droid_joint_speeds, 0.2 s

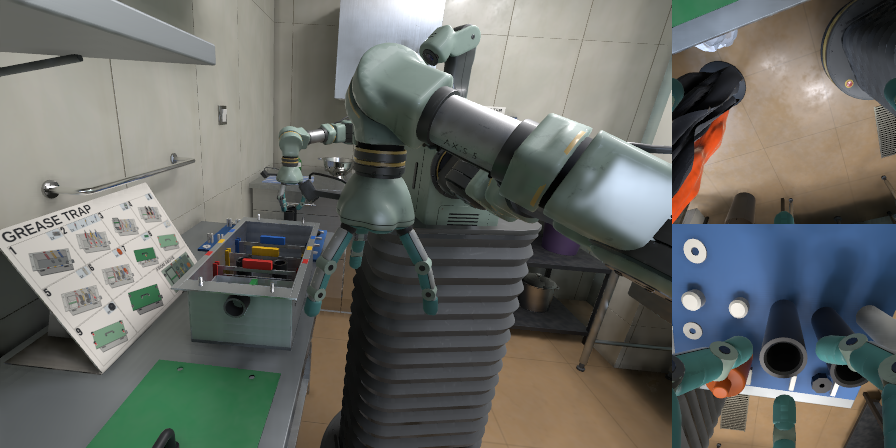R joints 105 76 -111 114 -120 100 -53, 394 -422 145, 0 0 -100, -51 -86 0, 51, tips 0 -33 146, 29 17 146, -29 17 147. L joints 122 87 -96 131 -124 138 -96, 284 409 276, 0 0 -100, 0 -100 0, 142, tips 0 82 147, 71 -41 147, -71 -41 147. Torso joints 432. Base. Camera 382 790 492, -13 -94 -32, -99 11 7

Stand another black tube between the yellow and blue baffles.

[0.00, 0.00, 0.00, 0.00, 0.00, 0.00, 0.00, 0.64, 0.000, 0.000, 0.000, 0.000, 0.000, 0.000, 0.000, 0.000, 0.000, 0.00, 0.00, 0.00, 0.00, 0.00, 0.00, 0.00, 0.00, 0.000, 0.000, 0.000, 0.000, 0.000, 0.000, 0.000, 0.000, 0.000, 0.000, 0.000, 0.000, 0.00]
